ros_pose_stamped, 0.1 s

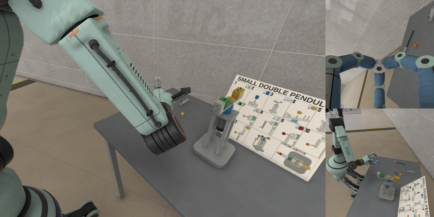R 448 -69 274, 65 75 -12, -6 -11 -99, 14, tips 0 -16 132, 13 7 132, -12 7 132. Base. Camera 104 -416 529, 61 56 -56, 69 -72 4
pose: {position: {x: 0.4481, y: -0.0691, z: 0.2745}, orientation: {x: -0.705, y: 0.251, z: -0.240, w: 0.619}}
gripper: {position: 0.0144}
thumb: {thumb_x: 0.0000, thumb_y: -0.0165, thumb_z: 0.1316}
index: {index_x: 0.0133, index_y: 0.0071, index_z: 0.1317}
middle: {middle_x: -0.0123, middle_y: 0.0066, middle_z: 0.1318}
base: {forward: 0.0000, left: 0.0000, turn_left: 0.000}

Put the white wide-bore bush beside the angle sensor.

pose: {position: {x: 0.4244, y: -0.1178, z: 0.2701}, orientation: {x: -0.678, y: 0.269, z: -0.345, w: 0.590}}
gripper: {position: 0.0001}
thumb: {thumb_x: 0.0000, thumb_y: -0.0120, thumb_z: 0.1289}
index: {index_x: 0.0062, index_y: 0.0023, index_z: 0.1267}
middle: {middle_x: -0.0042, middle_y: 0.0025, middle_z: 0.1264}
